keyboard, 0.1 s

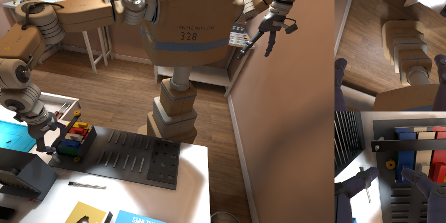R -360 546 311, -1 100 0, 21 0 98, 33, tips 0 -25 146, 0 25 147. L 381 251 588, 0 100 0, -93 0 -38, 126, tips 0 75 146, 0 -74 147. Base. Camera 689, 8 72 69, 99 -11 0

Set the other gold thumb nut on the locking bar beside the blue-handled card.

R> d4 f1 s1 q11
